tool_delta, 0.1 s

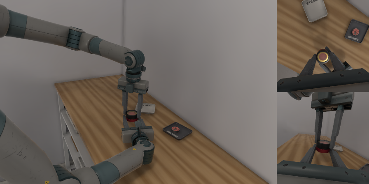R -6 546 904, -21 4 98, 98 0 21, 56. L -4 515 899, 1 100 1, 94 0 -35, 57. Base. Camera 1433, 2 41 91, 100 -5 0

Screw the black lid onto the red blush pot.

R500500501508500500490 L499500500500499565490 B500500500
